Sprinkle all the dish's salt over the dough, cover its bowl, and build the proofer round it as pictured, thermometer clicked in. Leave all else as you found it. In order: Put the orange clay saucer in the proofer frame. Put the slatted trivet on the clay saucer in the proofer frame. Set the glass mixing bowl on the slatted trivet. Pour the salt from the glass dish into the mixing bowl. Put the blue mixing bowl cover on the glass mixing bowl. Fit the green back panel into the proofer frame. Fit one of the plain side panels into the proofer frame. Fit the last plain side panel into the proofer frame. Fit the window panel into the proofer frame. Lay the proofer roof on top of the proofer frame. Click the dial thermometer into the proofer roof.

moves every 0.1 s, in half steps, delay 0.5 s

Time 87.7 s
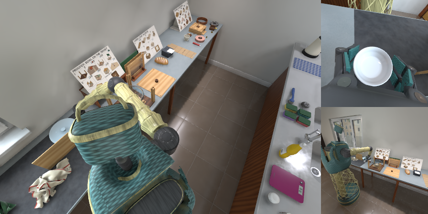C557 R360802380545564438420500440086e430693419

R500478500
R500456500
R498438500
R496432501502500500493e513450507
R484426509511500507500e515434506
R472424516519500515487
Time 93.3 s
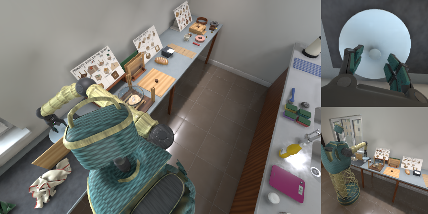C557 R295791385500600500429500429067e396668392

R500534500
R502520500
hold
hold
R500498500500500500460
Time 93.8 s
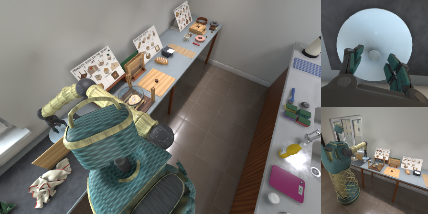C557 R296796384500600500429500429067e395672391

R500500500500500500460
R500500500500500500460
R500500500500500500474
hold
hold
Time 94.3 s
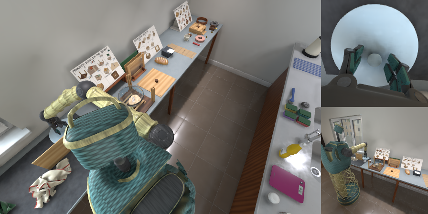C557 R296800384500600500429500429067e395674391

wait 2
R500474500
R506448501
R524428512e526438522
R544422523e541426536
R560420534e554418543
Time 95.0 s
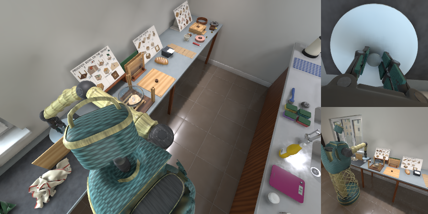C557 R296800384500600500429500429036e395674391

R569422541e563416545
R573422541
R573422541
R574422542
R574424542e576432536
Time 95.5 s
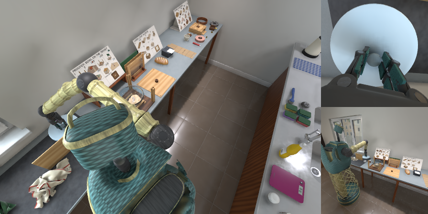C557 R304782389499600500429500429036e403656397

R574424542e580438537
R574422542e583438532
R574422542e584440528
R574422542e585444524
R574424542e587448522
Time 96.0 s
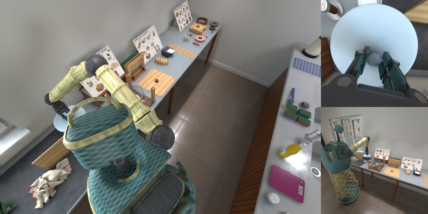C557 R323762400499600500430500429036e422635407

R576424542e590452521
R576426542e591456517
R578432545e592462517
R585454548e592474521
R593478552e593484524
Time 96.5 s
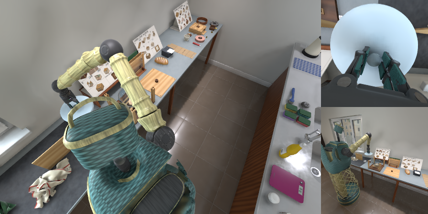C557 R343741411499600500430500429036e445619414

R598498556e591494525
R600508558e588500527
R598512556e586504526
R598514554e587506522
R598514554e590510519
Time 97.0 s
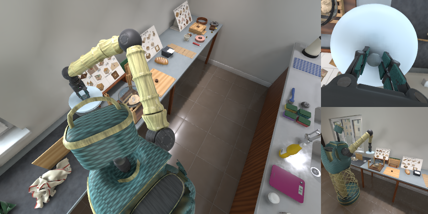C557 R365727423499600500430500429036e470610420

R598512556e589512516
R598512556e589514514
R598514556e589518512
R598516554e588522510
R597518551e586524508
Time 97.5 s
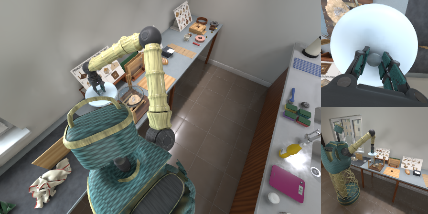C557 R392730439499600500430500429036e495611426

R590540537e572528508
R581564523e555532511
R573576513e542532512
R566574507e539530511
R554558504e531526509
